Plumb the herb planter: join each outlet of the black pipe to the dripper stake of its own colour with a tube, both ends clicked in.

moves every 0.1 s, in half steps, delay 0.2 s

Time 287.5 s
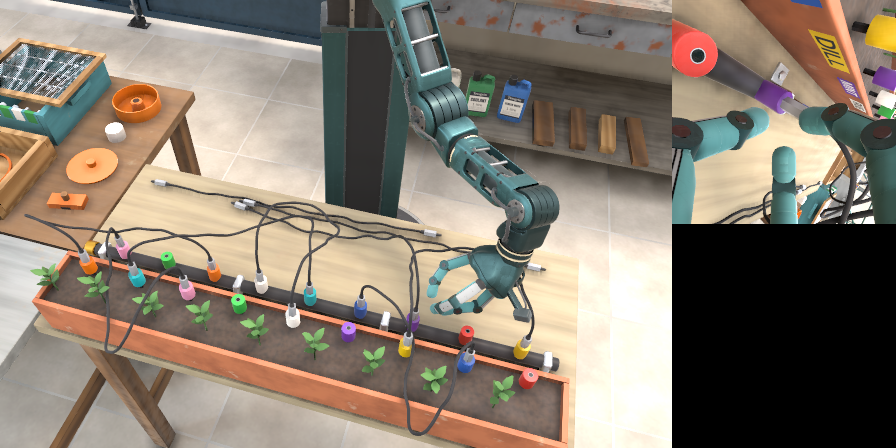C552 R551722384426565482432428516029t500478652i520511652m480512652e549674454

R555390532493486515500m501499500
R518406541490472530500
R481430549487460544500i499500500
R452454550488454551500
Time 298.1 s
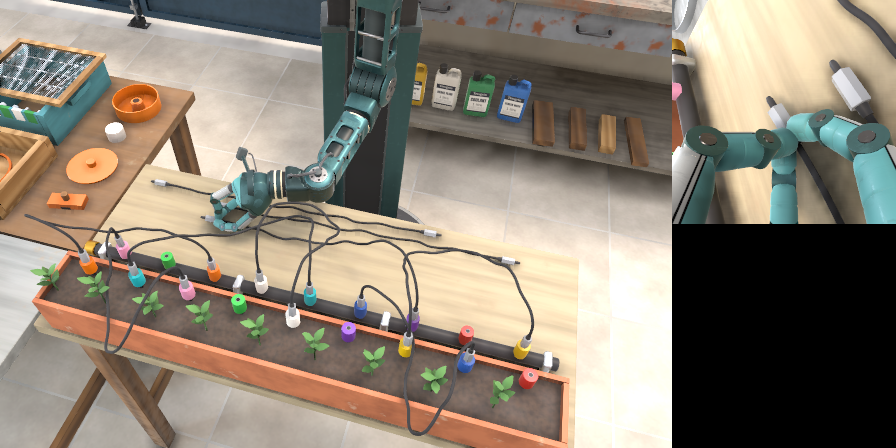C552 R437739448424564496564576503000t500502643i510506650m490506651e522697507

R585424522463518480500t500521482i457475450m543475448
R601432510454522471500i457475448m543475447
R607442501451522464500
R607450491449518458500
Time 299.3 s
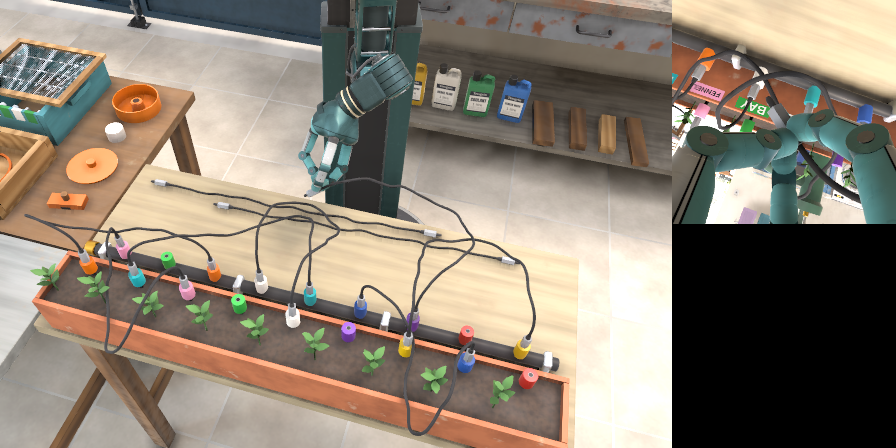C552 R495702434471573439586491449000t500502643i510506651m490506651e521696514

R551464384462510458500
R540472375467514455500
R524480369476520453500
R502494367486526453500
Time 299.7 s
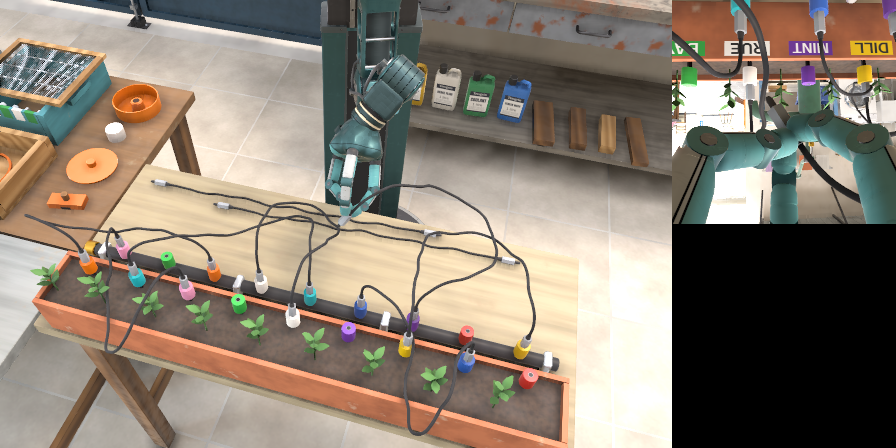C552 R508693410485556418575452454000t500502643i510506651m490506651e523696498

R480508371496528454500
R477524393507522458500
R484536417513514463500
R492546449517508473500
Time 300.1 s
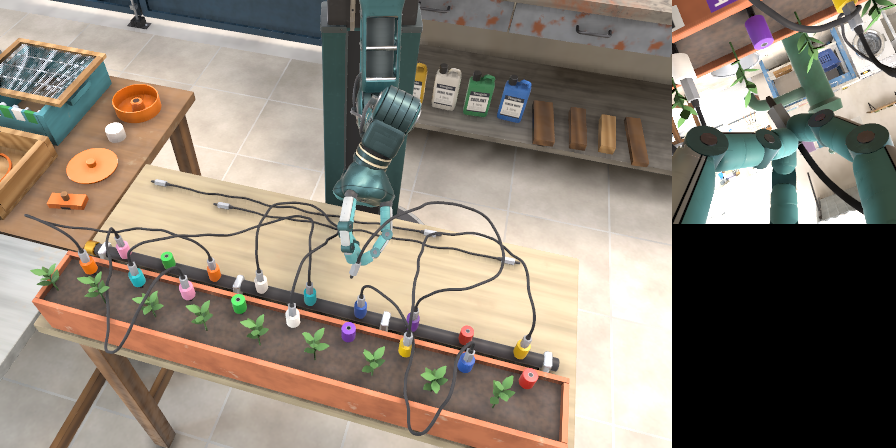C552 R509691381488549414545425451000t500502643i510506651m490506651e523690474

R496550474520506483500
R497538490514502492500
R499518498
hold
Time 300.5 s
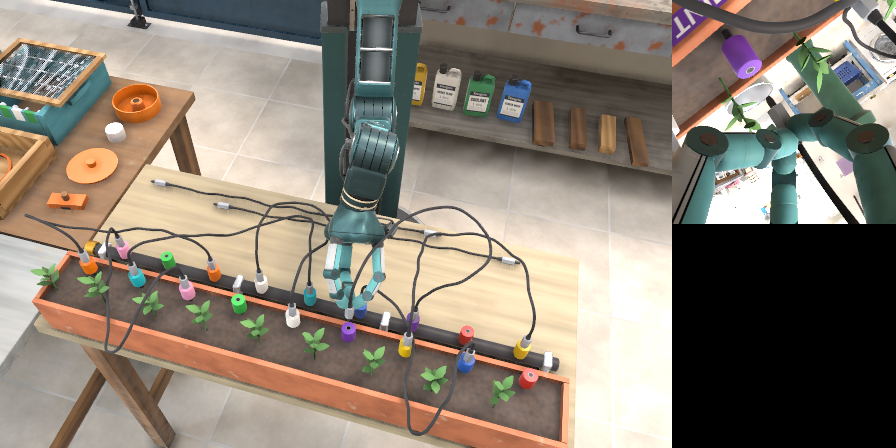C552 R507701369493561421525424440000t500502643i510506651m490506651e519684462

hold
hold
hold
hold
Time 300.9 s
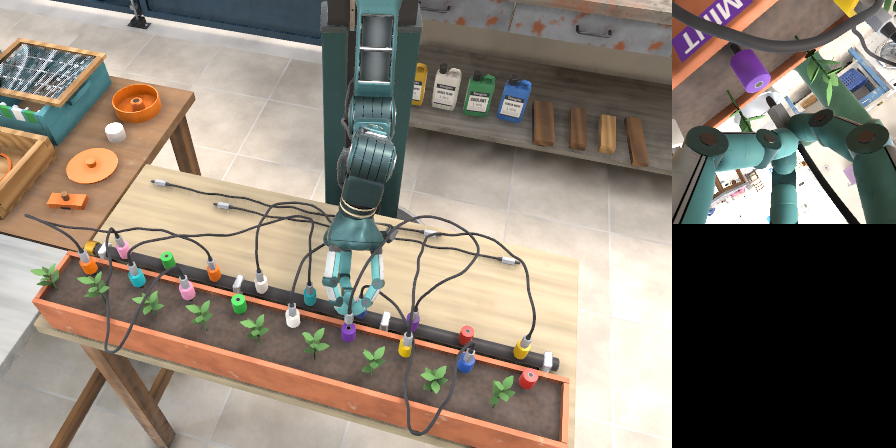C552 R507703369494563422524425438000t500502643i510506651m490506651e519684461

R499506498504502499500
R499514498509502499500
R499516498506500498500
R500514500
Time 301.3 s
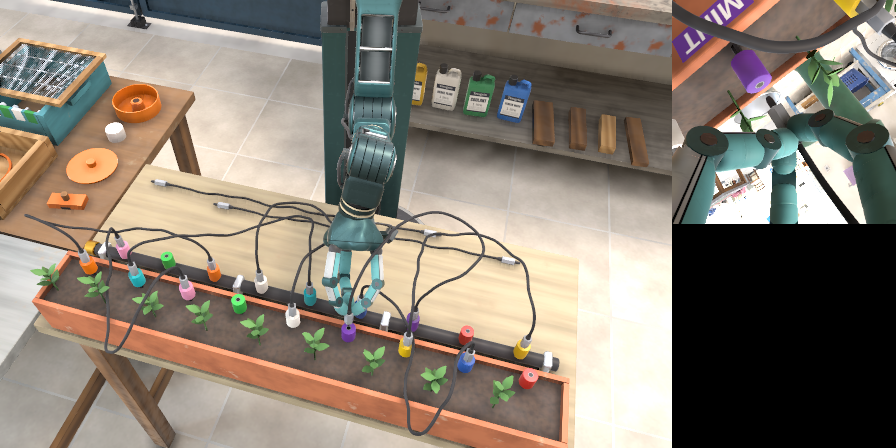C552 R507704369493564423523426437000t500502643i510506651m490506651e519684461

R501514502
R501512502
R500512503
R500516503
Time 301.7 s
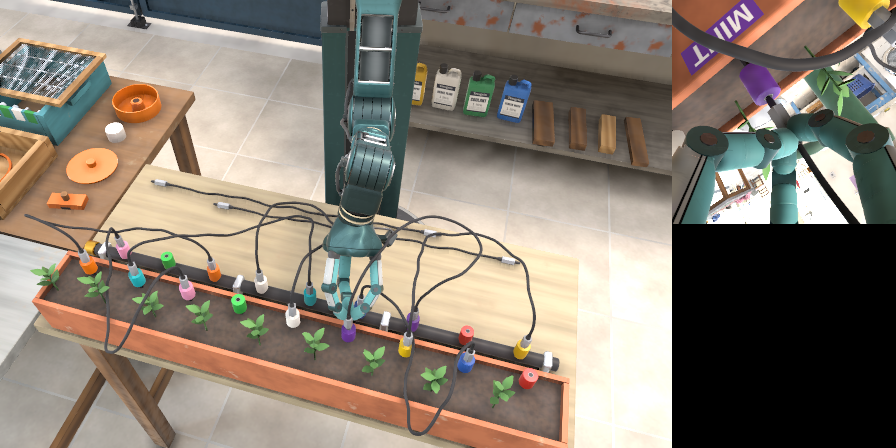C552 R507707369494566425523428435000t500502643i510506651m490506651e519683461

R500520503
R500524503
R500526503
R499530506
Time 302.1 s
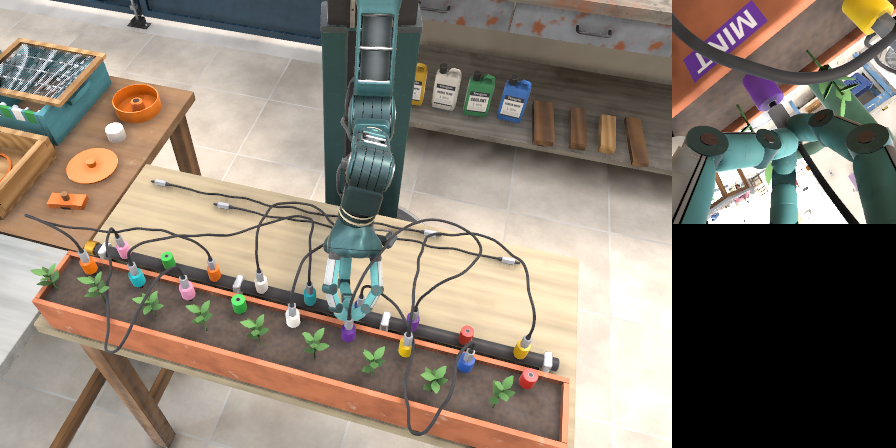C552 R507708369494565424523427436000t500502643i510506651m490506651e519684462

R499534506
R500536503507500500500
hold
R499530506
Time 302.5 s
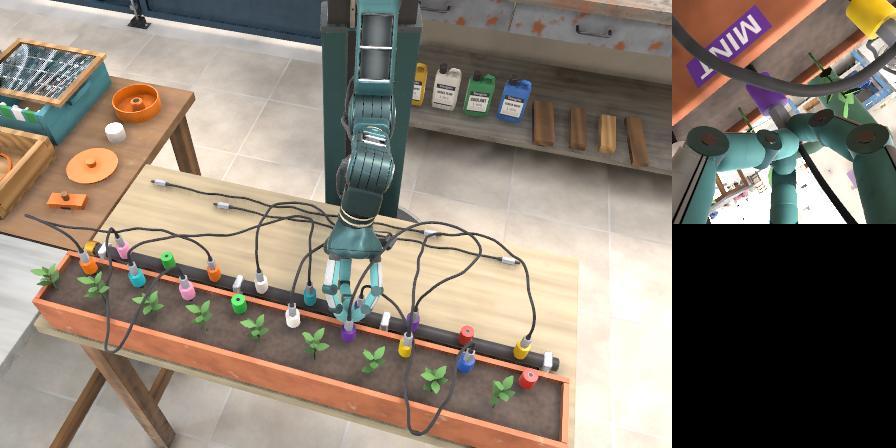C552 R507710369494563423523426437001t500503642i510506651m490506651e519685463

hold
hold
R500514503504500499500t500517485i459476454m542476453
R498500501503500500500t500504498i472484478m528484477
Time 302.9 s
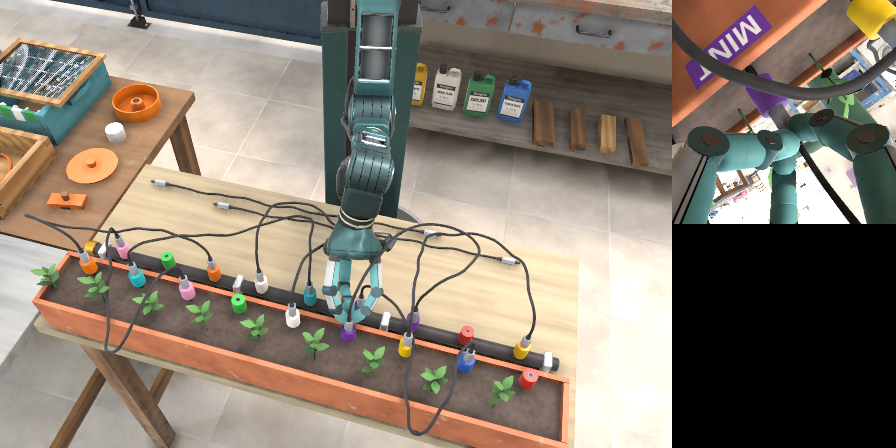C552 R507710369494563423523425438001t500503642i510506651m490506651e519685463

R500496503501502502500t500482508i499500498m501499497
R500494510500502500500t500475510i510506502m490506501
R502486533t500477509i511507502m489507502
R505478558497500500500
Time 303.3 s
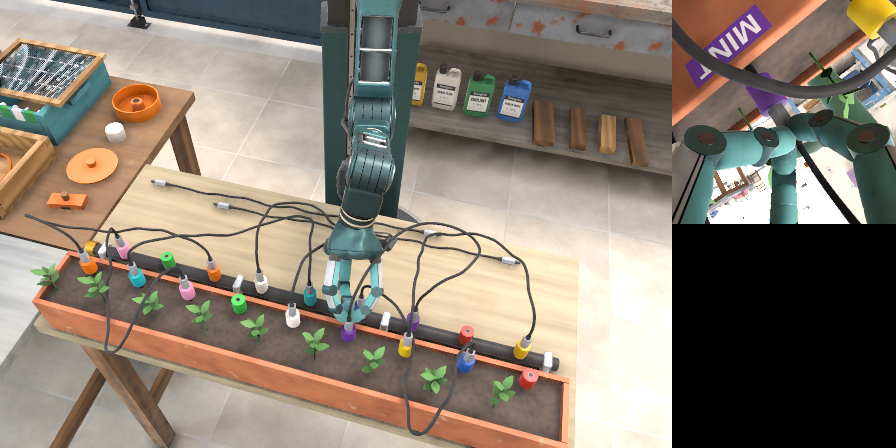C552 R507709369493563423523426437003t500495646i511506650m489506650e519685463

R509476580489500498500i504502501m496502501
R512478595481504491500
R521486614480512475500i499500500m501500500
R529494622479522458500
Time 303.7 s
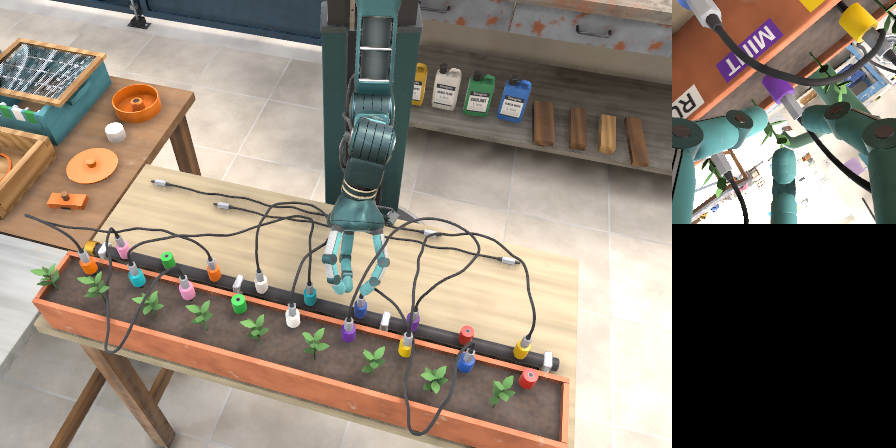C552 R509705383494559419521422441030t500477653i520512653m479512653e520690473

R538506611486528446500
R547518592495530439500
R554526572503530436500
R558528557509530434500
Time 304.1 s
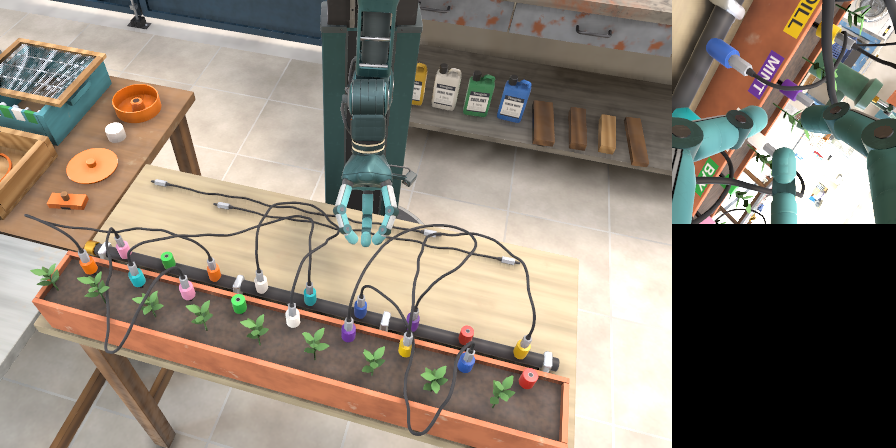C552 R516704407497550413485414451029t500477653i520511653m480512653e521696500

R558528547515528435500
R558526539517526435500
R559524534521526438500
R558522529524526438500
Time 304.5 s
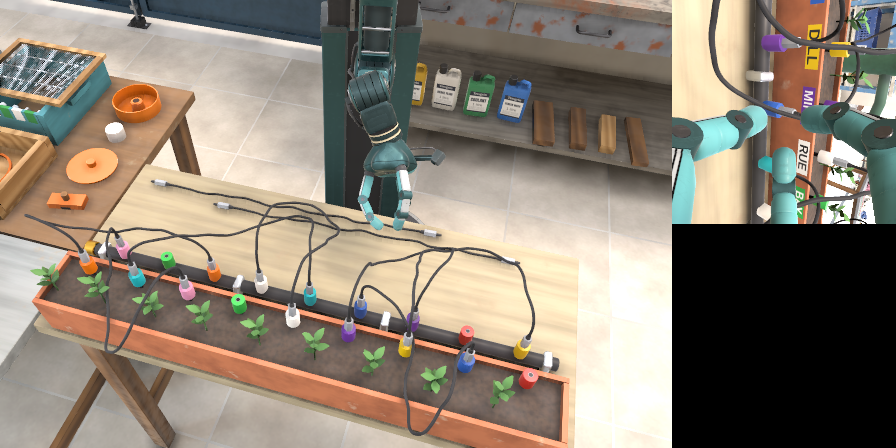C552 R529710419503556417437437455029t500477653i520511653m480511653e523696517

R559520524527526438500
R560520521530524439500
R557516518532522442500
R555516514535524443500
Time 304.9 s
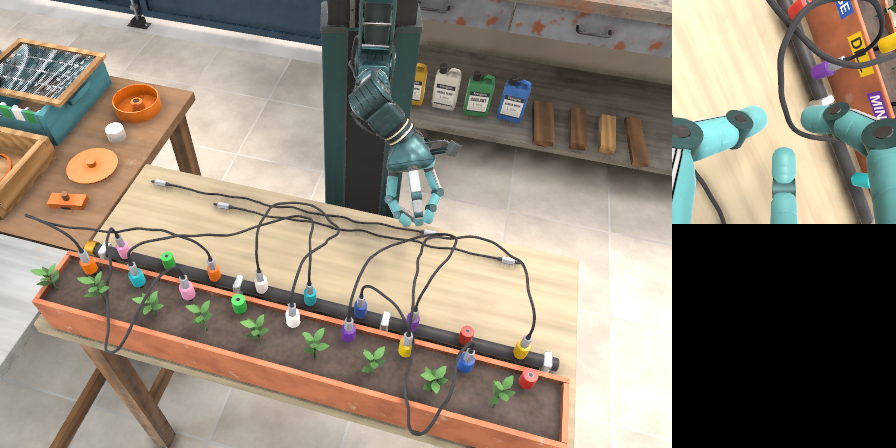C552 R543715425515566426409481464029t500477653i520511653m480511653e523695523

R554516513538524443500
R553516511539522445500
R551516510539522445500
R550518511540522446500
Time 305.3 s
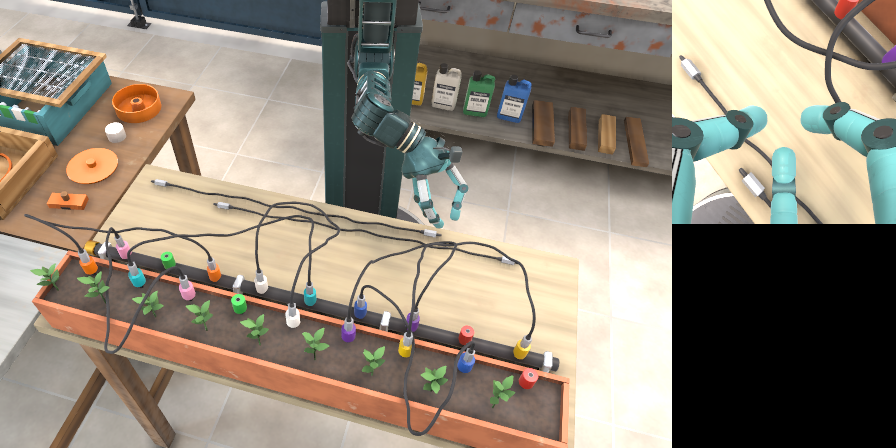C552 R556719429534573441406530483029t500477653i520511653m480511653e523695525

R550522511541520448500
R549524509542522449500
R548528505537522456500
R548534502530520463500
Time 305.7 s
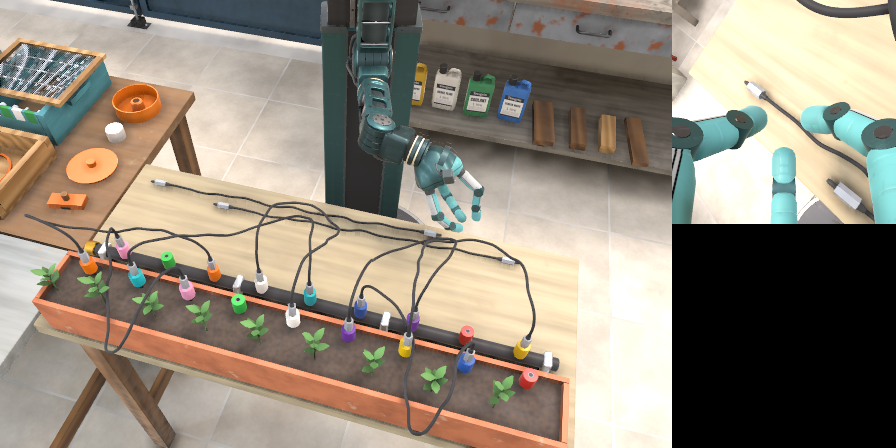C552 R567723431555571456425566512029t500477653i520511653m480511653e522695525

R544538493518512477500
R538538485
R523524488
R508508494500500500500
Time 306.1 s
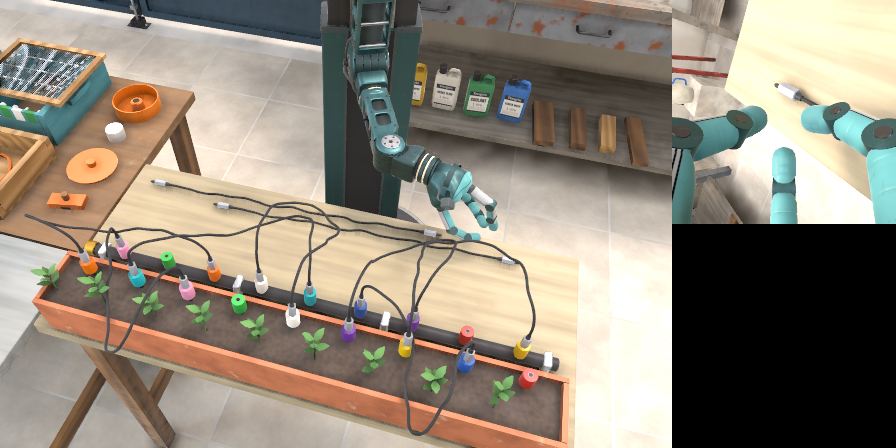C552 R578730430566565461445576533029t500477653i520511653m480511653e519695524

R500500500
hold
hold
hold
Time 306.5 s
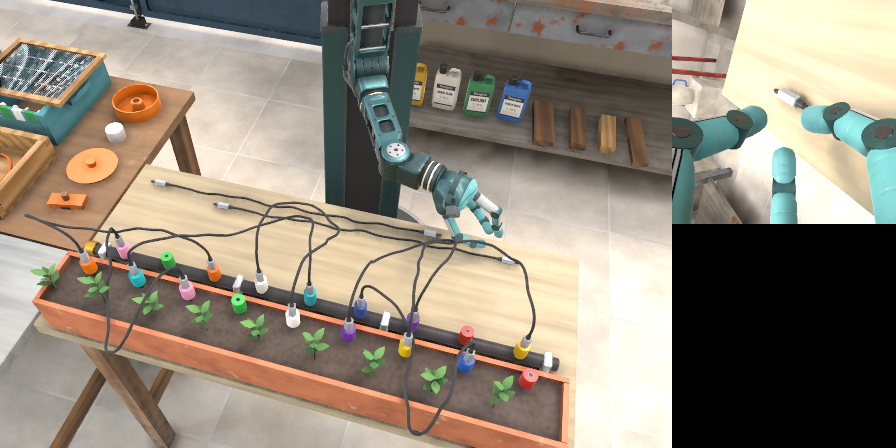C552 R580732429566564461445576533029t500477653i520511653m480511653e519695521

R516522488500500503500
R532542479500498503500
R540546476
R536540479
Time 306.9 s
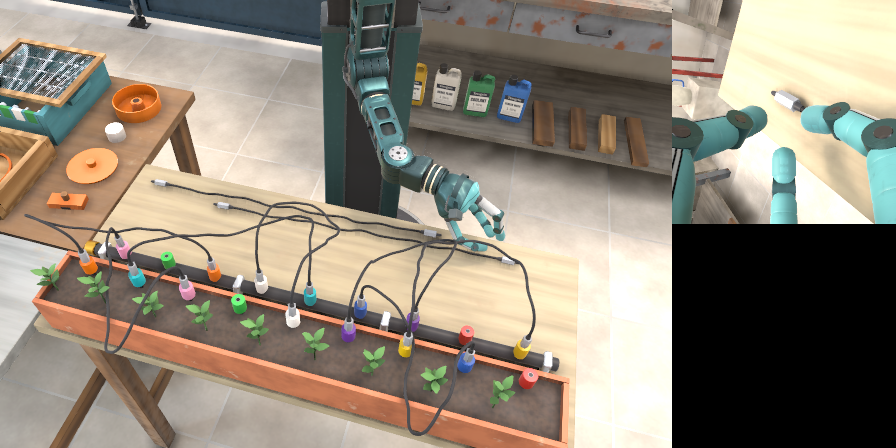C552 R582735428565565461444576533029t500477653i520511653m480511653e519696519

R528528484
R517516490
R509508496
Rt500503500i498499500m502499500
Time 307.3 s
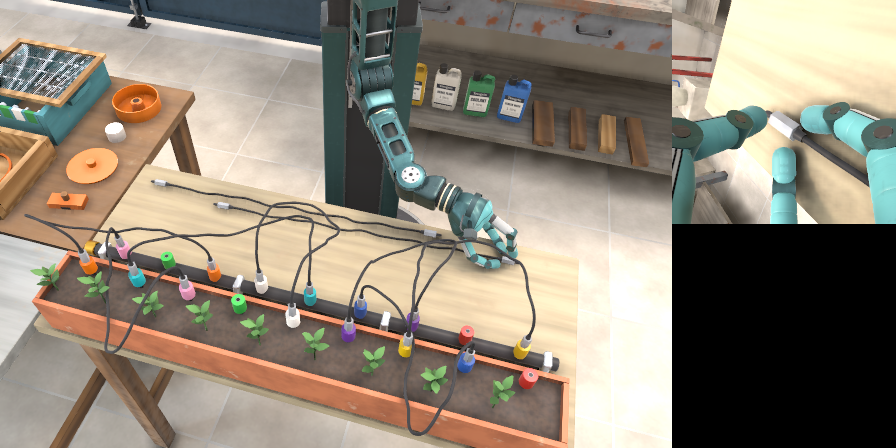C552 R589743423566565462444576533029t500477653i520511653m480511653e520697511

R500504500t500507497i493496497m507496497
Rt500515493i482489490m518490490
Rt500526485i469482477m531482477
R500502500t500525484i470483475m530483475
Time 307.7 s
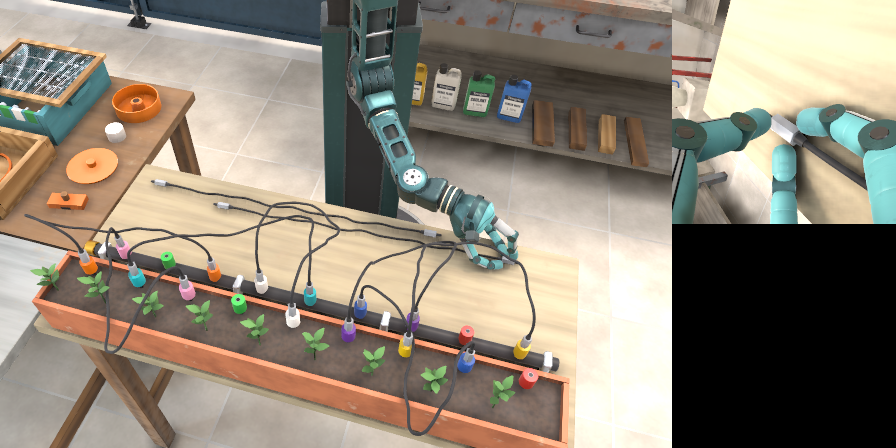C552 R589744423565565462444576533018t500483651i515509651m485509651e521697509

R500502500t500516490i469482474m530483474
Ri468482472m531482473
Rt500511494i467481471m532481472
Rt500512492i466481469m533481470
